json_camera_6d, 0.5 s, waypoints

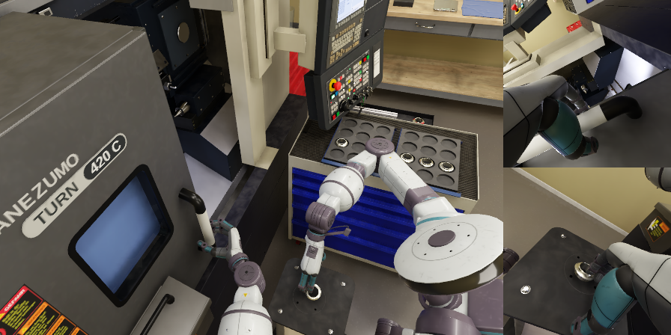R 233 407 1247, 13 70 71, -48 67 -57, 87, tips 21 4 153, 30 112 155, 6 112 154. L -158 240 1154, -91 -12 41, -37 68 -63, 38, tips 22 -29 154, 29 -87 154, 6 -88 155. Camera 2013, -8 -69 -72
{"right": {"position": [0.233, 0.407, 1.247], "rotation": [0.867, 0.267, -0.422, -0.482, 0.666, -0.570], "gripper": 0.087, "thumb": [0.021, 0.004, 0.153], "index": [0.030, 0.112, 0.155], "middle": [0.006, 0.112, 0.154]}, "left": {"position": [-0.158, 0.240, 1.154], "rotation": [0.205, 0.719, 0.664, -0.373, 0.685, -0.626], "gripper": 0.038, "thumb": [0.022, -0.029, 0.154], "index": [0.029, -0.087, 0.154], "middle": [0.006, -0.088, 0.155]}}

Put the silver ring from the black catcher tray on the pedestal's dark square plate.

{"right": {"position": [0.233, 0.414, 1.254], "rotation": [0.867, 0.267, -0.421, -0.482, 0.666, -0.570], "gripper": 0.087, "thumb": [0.021, 0.004, 0.153], "index": [0.029, 0.112, 0.154], "middle": [0.008, 0.111, 0.154]}, "left": {"position": [-0.157, 0.240, 1.153], "rotation": [0.205, 0.719, 0.664, -0.374, 0.685, -0.626], "gripper": 0.036, "thumb": [0.021, -0.029, 0.154], "index": [0.030, -0.084, 0.154], "middle": [0.006, -0.087, 0.155]}}
